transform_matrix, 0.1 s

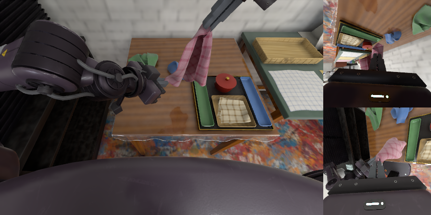R 423 -107 1098, 12 47 -87, 2 -88 -47, 2. L 396 -6 931, 55 -55 -63, 79 59 17, 2. Base. Head 0 60. Camera 121 0 1249, 50 0 -87, 0 -100 0
right matrix: 0.993 0.022 0.116 0.423 -0.036 -0.880 0.474 -0.107 0.112 -0.475 -0.873 1.098; gripper: 0.002
left matrix: -0.282 0.789 0.546 0.396 0.593 0.591 -0.547 -0.006 -0.754 0.169 -0.634 0.931; gripper: 0.002
base: 0.000 0.000 0.000
head: 0.000 1.046

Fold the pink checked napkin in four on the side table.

right matrix: 0.992 0.022 0.124 0.417 -0.034 -0.903 0.428 -0.108 0.122 -0.429 -0.895 1.089; gripper: 0.004
left matrix: -0.249 0.840 0.483 0.393 0.677 0.507 -0.533 0.023 -0.692 0.194 -0.695 0.941; gripper: 0.003
